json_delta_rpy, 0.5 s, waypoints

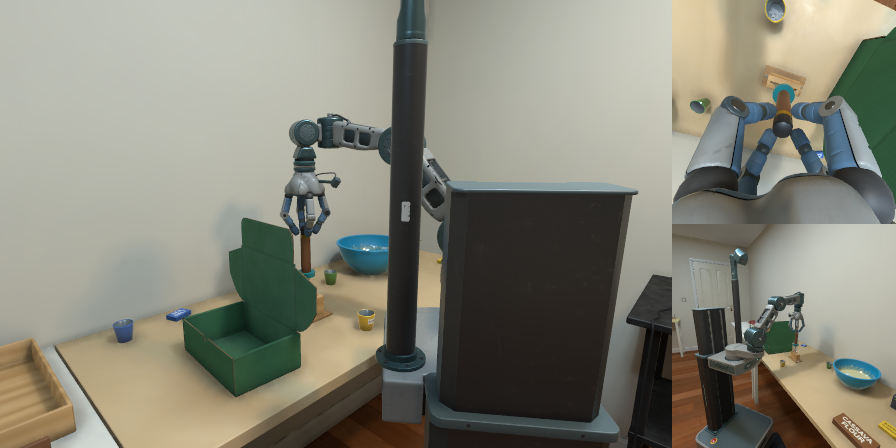R 331 421 271, 0 0 -100, -44 90 0, 34, tips 0 -27 158, 27 0 157, 0 27 158, -27 0 158. Base. Camera -740 189 504, 97 13 -20, 13 -99 0

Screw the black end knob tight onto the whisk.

{"arm": {"position": {"x": 0.4, "y": 0.2, "z": -0.7}, "rotation": {"roll": -0.1, "pitch": 0.2, "yaw": 40.6}, "grip": 0.14, "thumb": {"thumb_x": 0.0, "thumb_y": 6.1, "thumb_z": 0.1}, "index": {"index_x": -5.0, "index_y": 0.0, "index_z": 0.0}, "middle": {"middle_x": 0.0, "middle_y": -6.0, "middle_z": 0.0}, "ring": {"ring_x": 7.0, "ring_y": 0.0, "ring_z": 0.1}}, "base": {"forward": 0.1, "left": 0.0, "turn_left": 0.0}}
